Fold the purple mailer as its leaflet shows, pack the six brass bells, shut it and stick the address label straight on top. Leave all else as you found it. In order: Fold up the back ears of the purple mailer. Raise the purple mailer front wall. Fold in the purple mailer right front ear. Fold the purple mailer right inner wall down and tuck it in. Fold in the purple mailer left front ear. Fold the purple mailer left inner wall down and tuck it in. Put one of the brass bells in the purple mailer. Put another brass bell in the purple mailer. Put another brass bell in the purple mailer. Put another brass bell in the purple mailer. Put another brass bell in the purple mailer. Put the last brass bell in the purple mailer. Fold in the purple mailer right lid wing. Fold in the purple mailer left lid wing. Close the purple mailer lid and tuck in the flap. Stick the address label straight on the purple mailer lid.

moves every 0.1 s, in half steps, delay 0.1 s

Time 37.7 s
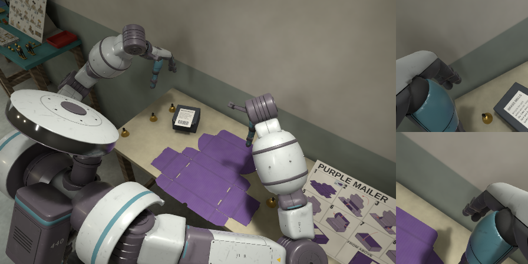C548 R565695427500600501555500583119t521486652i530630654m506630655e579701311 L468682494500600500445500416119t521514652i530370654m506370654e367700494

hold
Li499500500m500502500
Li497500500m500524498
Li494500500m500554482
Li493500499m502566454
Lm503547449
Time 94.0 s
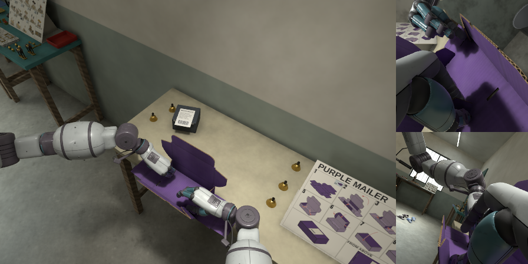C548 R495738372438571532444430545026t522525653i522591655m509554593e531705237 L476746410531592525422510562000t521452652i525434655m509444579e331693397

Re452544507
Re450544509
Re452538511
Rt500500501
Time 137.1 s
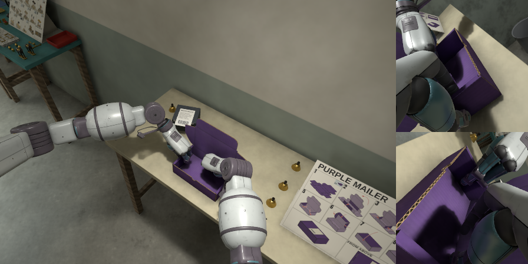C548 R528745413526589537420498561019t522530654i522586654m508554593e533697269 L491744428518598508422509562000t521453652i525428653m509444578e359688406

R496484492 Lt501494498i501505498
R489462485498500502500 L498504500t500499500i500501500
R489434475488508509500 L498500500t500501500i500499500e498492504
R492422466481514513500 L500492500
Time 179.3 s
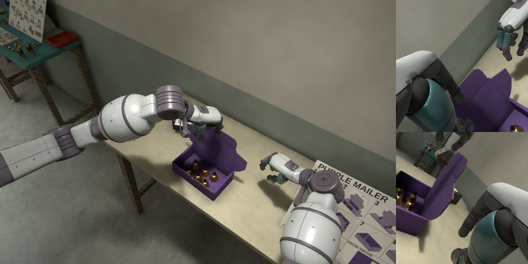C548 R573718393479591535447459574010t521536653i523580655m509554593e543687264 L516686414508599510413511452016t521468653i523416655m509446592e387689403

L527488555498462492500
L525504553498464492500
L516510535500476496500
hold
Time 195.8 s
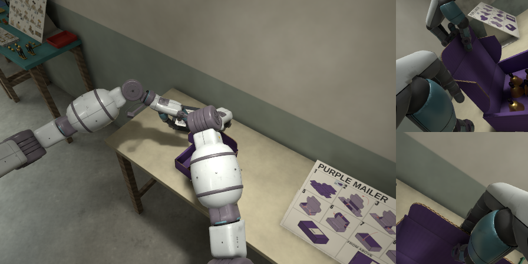C548 R528699426508599511560486578000t522541653i527561653m508559582e527690293 L489709447537593504408536516022t521471653i523412655m508445593e349694401

R504482496498502496500t499501499i499502499m500500499 L502436500499474520500
R517478485489506487500t500499499i499504500 L502434500499474520500
R527482475483510479500 L500438500499474518500
R530484468479514475500 L500460500501484512500
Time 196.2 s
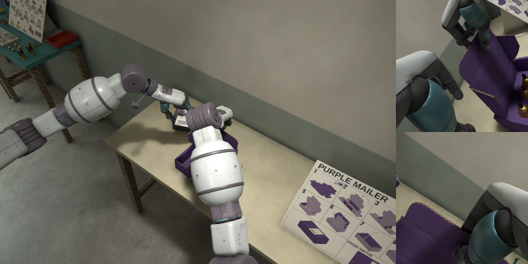C548 R529696424513599508561486578001t522540652i526564652m508559581e529687294 L488696447522597509403522498031t521477653i522407655m508445593e351686407

R530484470481514475500t500500501i500502500m500499501
R519492483487508483500t500501501i499504501m500500502
R508498494494504494500t500502500m500500502
Rt500501500i499506502m500500502
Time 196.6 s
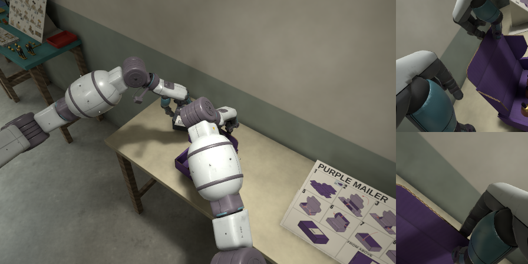C548 R535693418528596495565485575003t521539653i525567652m508558582e531682296 L488691447516598511402517491031t521477653i522407655m508445593e354683409

Ri499506501m500498504
Ri499506501m500498504
Rm500497507
hold
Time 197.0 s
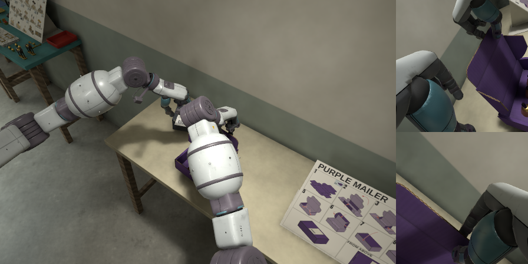C548 R536693418528596493566486574005t522540653i524574654m508557586e531682296 L488691447516598511402517491031t521477653i522407655m508445593e354683409

Ri500501501m500498504 L500504498
Rm500500502
Rm500500501
Rm500500501
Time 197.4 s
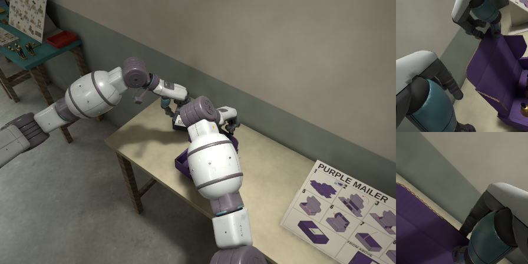C548 R535693418528596493565486574005t522540653i524576655m508555592e531682296 L488691447516598511402517491031t521477653i522407655m508445593e354683409

hold
Rt500502501i500496500
Rt500503501i501494500
Rt500504501i501494500
Rt500506500i501494500
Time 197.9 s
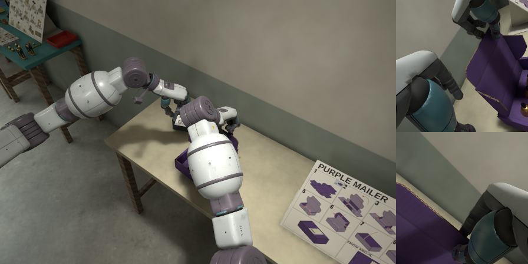C548 R535693418528596493565486574001t522541654i524572655m508554593e531682296 L488691447516598511402517491031t521477653i522407655m508445593e354683409

Rt500506500i501494500
Rt499506499
Ri500497499
Rt501513496i502486495m500500498
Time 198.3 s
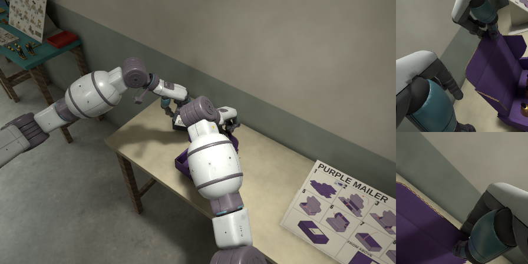C548 R535693418528596493565486574000t521547654i525567656m508554593e531682296 L488691447516598511402517491031t521477653i522407655m508445593e354683409

Rt503525490i504473488m500499496
R500500502t505535483i507464481
Rm500500496
Ri506464481m500500496
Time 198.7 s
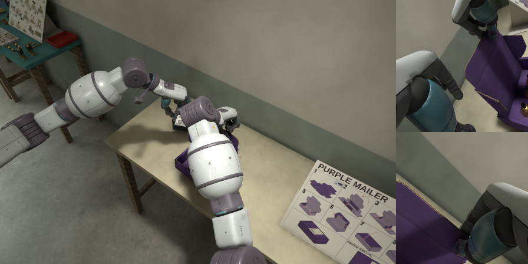C548 R536693418528596493566486574000t522549653i526565655m508553589e531682297 L488691447516598511402517491031t521477653i522407655m508445593e354683409

R498500498506500494500m500500496 L508498500494494506500
R496502494517500483500m500500496 L524496501487486515500
R496506492525500477500 L538494500483480521500
R498508492529498474500m500500496e510526455 L544496498483478525500
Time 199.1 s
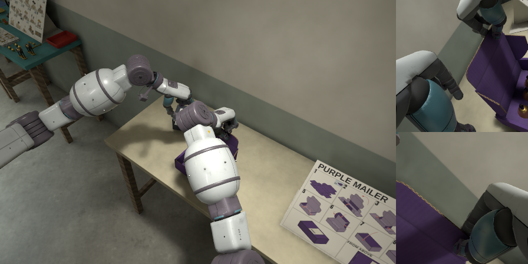C548 R535693418535594500564475572000t521549653i525565655m508554584e531683294 L490691447509599505402510484031t521477653i522407655m508445593e358682410

R498510492529498474500e508526454 L542494498483478527500
R496512492529500474500t505533485m500501497e504528456 L540494500483478527500
R494516494529500474500e498530458 L540492502483478525500
R496518496529500474500e498530460 L540496502483478525500
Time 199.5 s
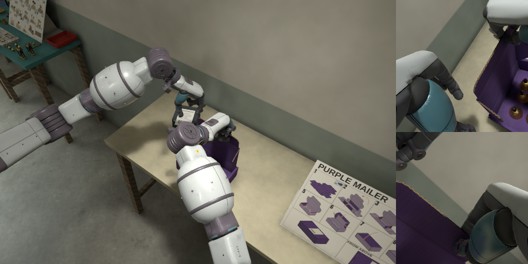C548 R535694417551584519558450565000t521550652i525565655m508554580e532689286 L498690446491599492406489468031t521477653i522407655m508445593e376675413

R498520496529498474500t506533485i507464482m500501499e496528462 L540496502483478525500
R498522498527498477500e494528466 L540498502481478525500
R498524496527500475500e490526470 L540496502483478525500
R496528494529500474500e489526473 L538496502483480525500
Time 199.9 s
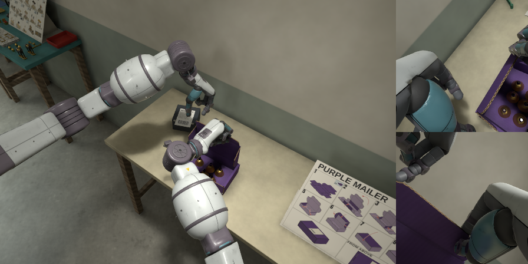C548 R534695417564569535547429553000t520550652i525566655m508556579e531694278 L506689446476594476416467457031t521477653i522407655m508445593e394668413

R496530494527500475500e489526475 L538496504483480525500
R496532494525500475500e487526481 L538498504483478525500
R496536494523500475500e485524485 L542504496485480523500
R494538494523500477500e485520487 L543510484489484519500
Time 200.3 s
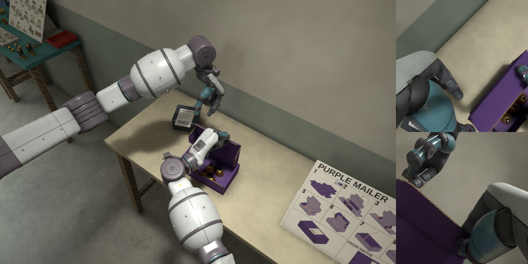C548 R533697415575545547531412535000t520551652i525567656m508556579e529700273 L514688444464583457433445450031t521477653i522407655m508445593e416656409

R494540492519500481500 L541518472493490512500
R494542492515502485500 L534522466e527498485
R496540496511502487500 L530524462e508502496
R496536500509502489500 L528524464500500500500e502498500
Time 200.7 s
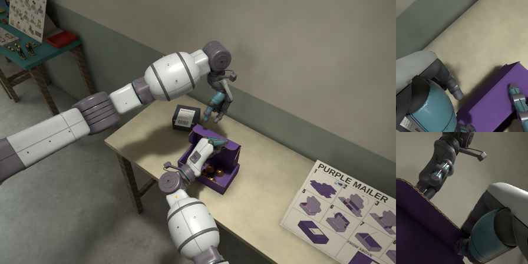C548 R531701413580530552521405523000t521551652i525568656m508556579e526703271 L520691438461579453439439449031t521477653i522407655m508445593e424654406

R498532502506500492500 L528524462e502496500
R500530502502500496500 L530524462e506500498
R500524504500500498500 L523516473e506502496
L511512487
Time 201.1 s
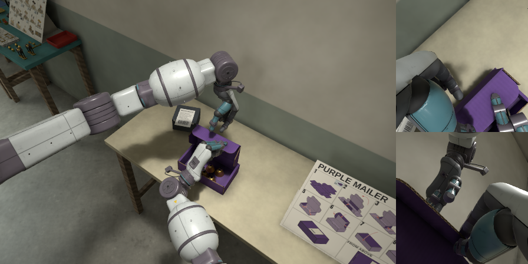C548 R531704412581522554515403517000t521550653i524568656m508556579e525705271 L526695429461579453439439449031t521477653i522407655m508445593e425653406

R500518506496502502500
hold
hold
hold
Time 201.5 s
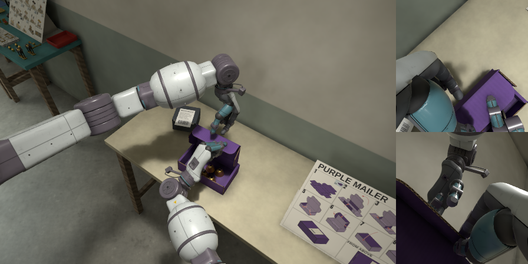C548 R531704412581521554514402516000t522550653i524568656m508556579e525705271 L527696428461579453439439449031t521477653i522407655m508445593e425654405

L502502504
L502502508
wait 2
L502502504
hold
Rt504529487i507467484 Lt500498500i500501500
Rt501512496i502485495 L498512500508494496500t500495500i500505500
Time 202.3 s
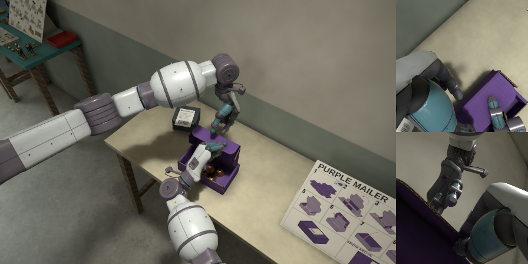C548 R531704412581521554514402516000t522550653i524568656m508556579e525705271 L527696429461579453439439449031t521477653i522407655m508445593e426654405

Rt500499500i500501500 L492524494515486489500t500491500i500508500
L486532493519482483500t500490500i501510500
L487530491519482483500t500498500i500503500
Rt500498500i501496499 L492526492513488489500t501489497i502513497m500500498
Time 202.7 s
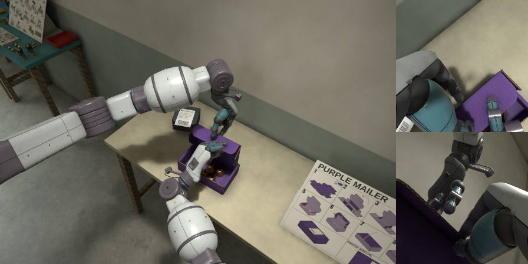C548 R531706413581522554515403517000t522549653i523574657m508556579e524705271 L525701428473587459439451437017t521468653i523415655m508445593e413663408

Rt500497500i501497499 L498528492506494496500t501493498i501509498m500501496
R496506496t500494500i500502498m500500502 L500524496498498500500t500497499i500505499
R485506491t500490500i499507498m500498505 L500520498t500499500m500500498
R469504482t500488500i499510497m500499505 L500516500494502504500t501497500i500498501
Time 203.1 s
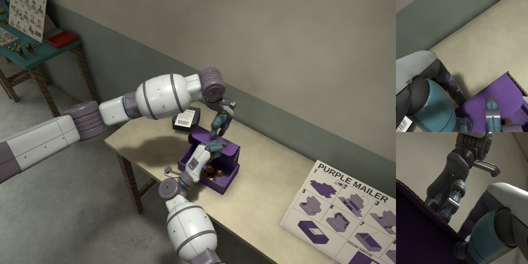C548 R530706412581522554515403517000t521546653i524573656m508556579e524705271 L525704427478590462441456432012t522466652i524422653m508446589e411665408

R454500470t500491500i499507499m500499509 L500512500494502504500
R446498463t500496500i500503500e491512482 L502512502494500504500t500496500i500499500
R444500461t500500501i500499501m500500506e493512482 L502518506492500506500i500501500
R452498466e491512486 L505518510492500506500
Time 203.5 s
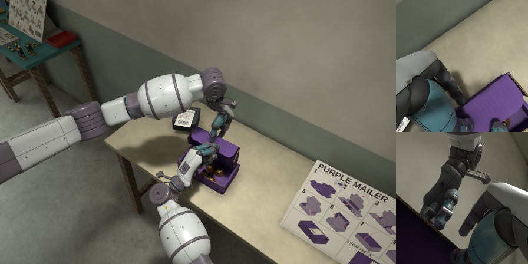C548 R521706406581523554516403518013t521535653i523582654m509554589e522708268 L525705427475588458441452434015t522468653i524420654m508446589e413665408

R463504476t500501500m500500503e489514489 L507520510492500506500
R481500489e494506496 L505514512498498502500
L501510514504496500500
R500502500 L499510510506496500500
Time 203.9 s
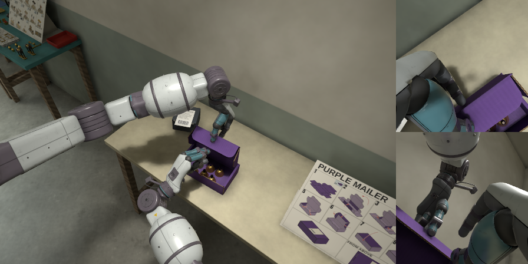C548 R513705401581523554516403518011t521536653i523580655m509554593e521710265 L526706428472585454444447436016t522469653i524421654m508446589e417663406

Lm500500499
hold
hold
hold
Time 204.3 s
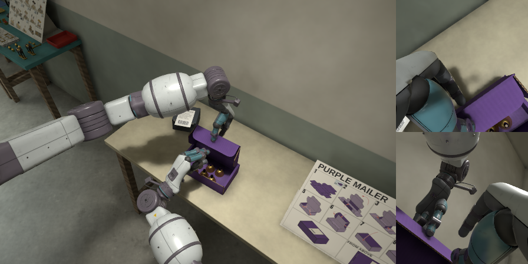C548 R513705400581523553516403518011t521536653i523580655m509554593e521710265 L526706429473586456445449434016t523469653i524421654m508446588e416663407

hold
hold
R520502491490492509500t500501500i500499500
R537500480481484515500t500504500i500496500 L496510500502500498500
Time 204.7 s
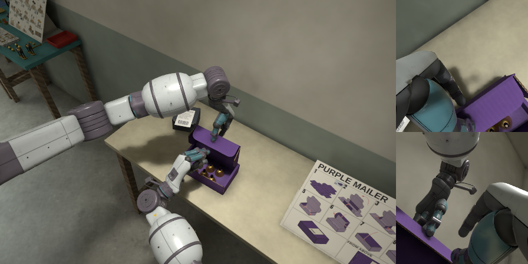C548 R513705400581524554516403518011t521536653i523580655m509554593e522710264 L526707429473586456445449434016t523469653i524421654m508446588e416663406

R547498471475480519500t501508498i501493498m500501499 L489512489514500491500
R542500470475480519500t500501500i500499500m500501500e563452433 L481516473527500483500
R541498472475480519500t499500500i500500501 L472520465533502478500
R541498474475480519500t500509498i501491498m500500498 L470524466533502478500t499492499i500503500
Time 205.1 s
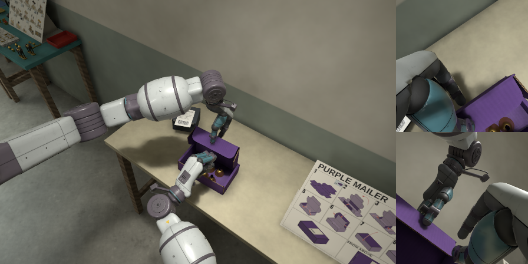C548 R521706396571541558524409535003t522541652i524575654m509554592e531703253 L525707427479591464442459430015t522468653i524421654m508446588e409667408

R543500476475480519500t500499500i500501500m500499500 L474526465531500478500t499493499i500503499e420540506
R547500475477480519500t500498501i500502501m500500501 L476530467531500478500t498495499
R547500475477480519500i499505502 L476534469531500478500
R545500476475480519500e551420447 L476536469533500478500
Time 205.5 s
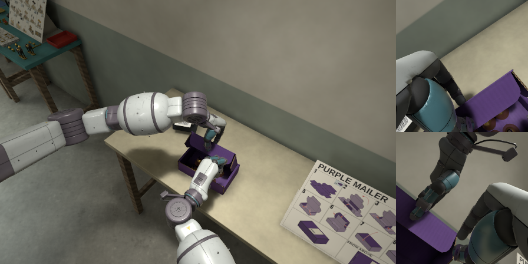C548 R529706390556560558529421554003t522541652i524575654m509554592e542691240 L520710421495599488437487423012t523466653i524422654m508446588e392676410

R545498476475480521500e549414451 L476538471533500478500t498495499m500500499
R545500476475480521500 L479538475533500478500i500501500
R545504478475480521500 L481542475531500480500
R547500479475480519500 L483542479531500480500
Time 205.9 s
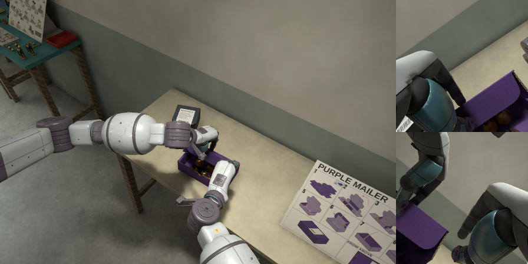C548 R537707385538576552531436570005t521539653i524576655m509555593e552675230 L516715415512599511438516424012t523466653i524422653m508446587e380684408

R547500479475480519500 L489532489519500487500
R547502477475480521500
R549502477475480521500 L500510506502500502500
R545502480477480519500
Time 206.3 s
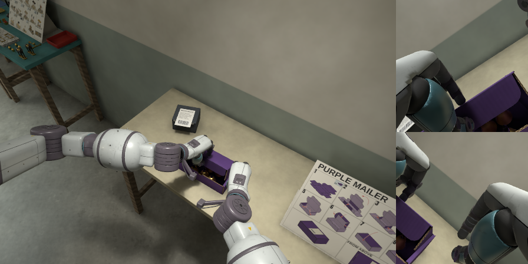C548 R546708379520588542527453584005t521539653i524576655m509555593e558659223 L514719413522594525440533427013t522466653i523420654m508446587e374690404

R529502488485488513500
hold
R502504502
Re504490504
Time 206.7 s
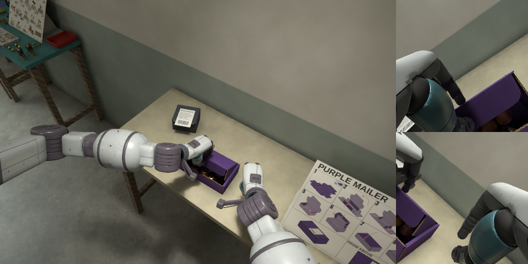C548 R551708376509594534523465591005t521539653i524576655m509555593e561649222 L514720412521594526440533427013t522466653i523420654m508446587e374690404

Le500496504
hold
hold
R500502500
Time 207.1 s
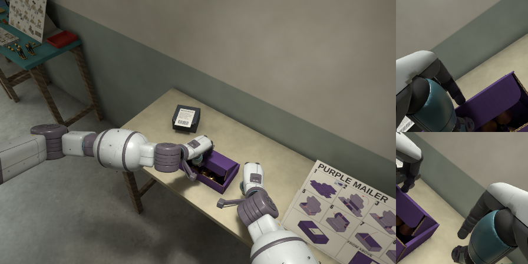C548 R551708376509594533523465591005t521539653i524576655m509555593e561647222 L514720412521594526440533427013t522466653i523420654m508446587e374689405

L500512502502500500500
L496520496512500493500
L489532491521500487500
L487540487525500483500
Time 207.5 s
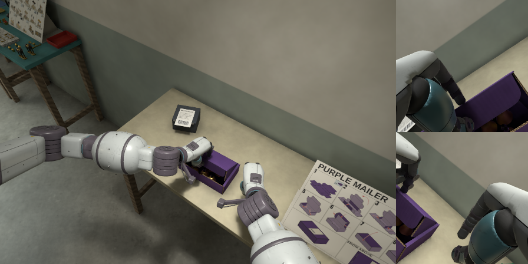C548 R551708376509594533523465591005t521539653i524576655m509555593e561647222 L513721412525592530441539429013t522466653i523420654m508446587e372691404

L489538487525500483500e473534473
L491538488527500483500e477532475
L491536490523500485500
L496528494514500491500
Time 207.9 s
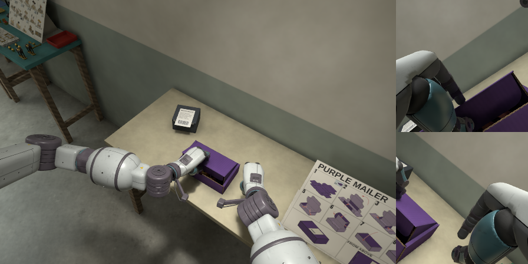C548 R551709376509594533523466591005t521539653i524576655m509555593e561647222 L511728409537580547448560439014t522466653i523418655m508446587e365699398

hold
Lt500496499i501507498
hold
L498506502500498498500t500498499i501504499
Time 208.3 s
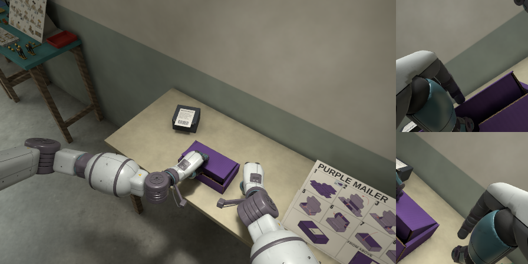C548 R551708376509594533523465591005t521539653i524576655m509555593e561647222 L511728409539578549449562441014t522466653i523418654m508446587e365700397

L492506498497498488500t500499500i500501500
L488508497493498482500t500501500i500499500
L490506495488498495500
L492506494482500509500t500503501i500501500
